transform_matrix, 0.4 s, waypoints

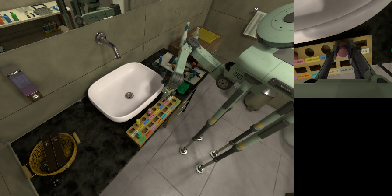R 439 369 65, 21 1 -98, 4 -100 0, 27. Base. Camera 38 905 864, 46 -42 -78, -60 -80 7
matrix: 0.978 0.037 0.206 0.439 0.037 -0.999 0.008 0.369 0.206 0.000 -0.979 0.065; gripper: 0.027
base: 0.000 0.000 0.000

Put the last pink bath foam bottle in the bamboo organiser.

matrix: 0.978 0.037 0.205 0.439 0.037 -0.999 0.008 0.369 0.206 0.000 -0.979 0.066; gripper: 0.043
